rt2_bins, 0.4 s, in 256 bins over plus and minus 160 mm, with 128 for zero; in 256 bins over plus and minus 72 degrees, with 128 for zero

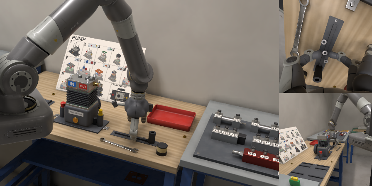R 547 60 793, 0 0 -100, 55 84 0, 19, tips 0 -22 158, 30 125 157, 0 20 160, -30 125 157. Base. Camera -183 -1186 1596, 47 79 -39, 88 -47 9

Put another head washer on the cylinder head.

0 128 128 128 129 128 128 227 128 130 128 128 128 128 128 126 128 128 128 128 128 128 128
